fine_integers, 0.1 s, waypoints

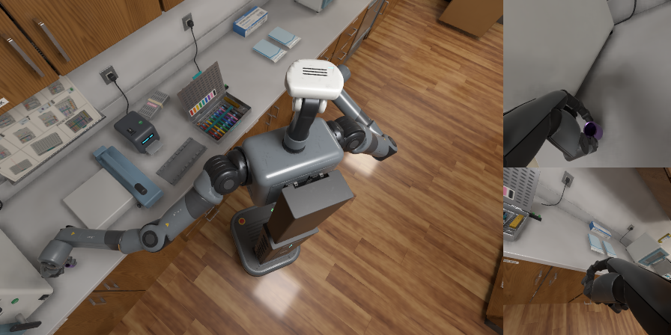R 459 -370 174, 0 0 -100, 100 0 0, 0, tips 35 77 94, 29 110 121, 6 40 64, -13 37 60. L 72 890 28, -3 -13 -99, -3 -99 13, 13, tips 16 -25 123, 25 -65 125, 6 -44 71, -13 -40 63. Base. Camera -256 279 1121, 40 -19 -90, -36 -93 4
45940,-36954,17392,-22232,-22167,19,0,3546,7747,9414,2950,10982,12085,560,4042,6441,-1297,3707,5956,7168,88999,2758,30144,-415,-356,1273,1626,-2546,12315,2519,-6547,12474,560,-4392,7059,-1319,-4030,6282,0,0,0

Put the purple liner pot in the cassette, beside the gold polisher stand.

45906,-36956,17392,-22136,-22209,-65,0,3597,7726,9580,2971,10974,12089,560,4043,6485,-1285,3710,5946,7754,88815,4462,30143,-415,-357,0,1767,-3285,12140,2419,-5747,12274,560,-4394,6575,-1323,-4029,5805,0,1,1
